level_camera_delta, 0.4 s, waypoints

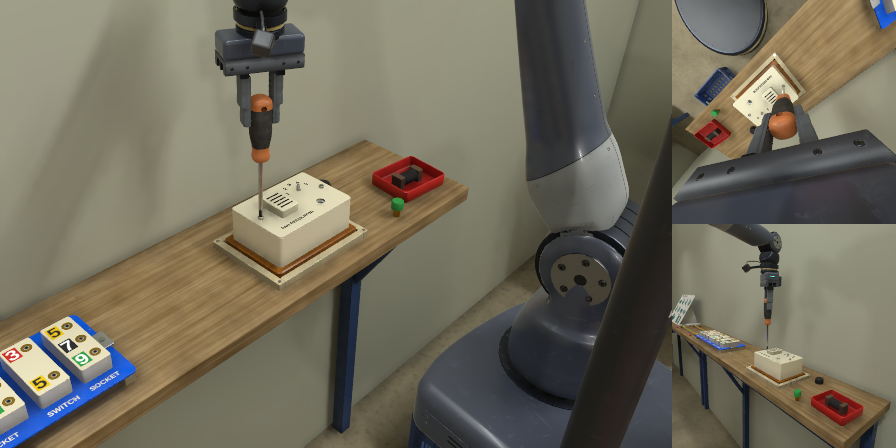R -87 466 929, -2 100 0, -91 -2 -41, 31. Base. Camera 720, 2 57 82, 100 -4 0

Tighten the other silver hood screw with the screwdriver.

R502504501498611499491 B501500500
